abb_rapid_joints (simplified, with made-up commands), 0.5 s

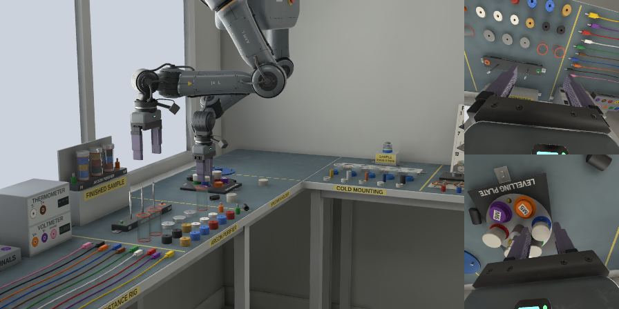R joints 4 30 -46 83 -43 -56 87, 288 -190 52, 0 -1 -100, 0 100 -1, 47. L joints -34 -8 16 130 29 -95 -46, 200 350 247, 0 0 -100, 0 100 0, 94. Torso joints 708. Base. Camera -930 2206 662, 41 -89 -19, -91 -42 -1
T_ROB_R: MoveAbsJ [4.0,29.7,-46.3,83.1,-43.5,-55.8,87.4], v10, fine, tool0;
T_ROB_R: g_MoveTo 47.3;
T_ROB_L: MoveAbsJ [-34.4,-7.8,15.7,129.8,29.0,-95.4,-46.2], v10, fine, tool0;
T_ROB_L: g_MoveTo 94.0;
Set_torso [708.2];
Set_base [0.0,0.0,0.0];

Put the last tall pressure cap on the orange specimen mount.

T_ROB_R: MoveAbsJ [2.0,31.7,-47.7,92.0,-48.1,-59.9,90.1], v100, fine, tool0;
T_ROB_L: MoveAbsJ [-34.4,-7.8,15.9,129.9,29.0,-95.4,-46.3], v10, fine, tool0;
Set_base [-0.2,-0.1,0.0];
